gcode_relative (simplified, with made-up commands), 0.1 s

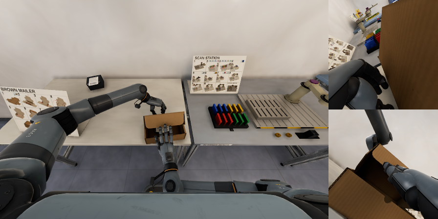R 370 1 67, 74 7 -67, 67 7 74, 29, tips 58 103 74, 33 143 96, 6 154 100, -22 144 97. L 571 38 77, -13 -11 -99, -16 98 -9, 30, tips 17 -23 124, 26 -71 125, 6 -70 124, -15 -70 121. Base. Head 0 51. Camera 126 0 672, 63 0 -78, 0 -100 0

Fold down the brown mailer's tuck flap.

T1 G91 G1 X-2.5 Y0.0 Z1.4 A0.0 B0.0 C0.0 S25.5
T1 M100 (middle) 0.0 1.7 -1.0
T2 G91 G1 X-0.2 Y0.9 Z11.2 A0.0 B0.0 C0.0 S29.9
